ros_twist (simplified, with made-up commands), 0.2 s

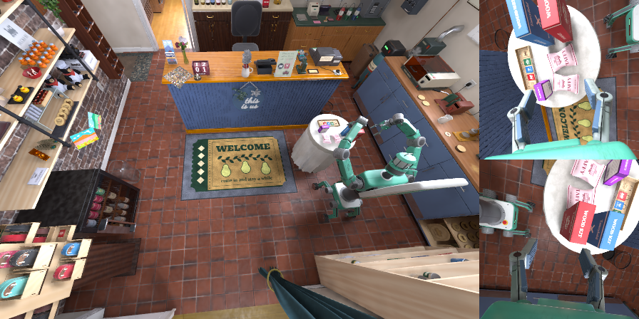R 494 -33 604, 9 25 -96, 100 -2 8, 71. L 534 216 611, 28 -23 -93, -96 -3 -28, 80. Base. Camera -335 1457 1932, 42 -7 -90, -10 -99 3

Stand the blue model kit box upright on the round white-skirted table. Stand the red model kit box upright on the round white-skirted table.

finished: true
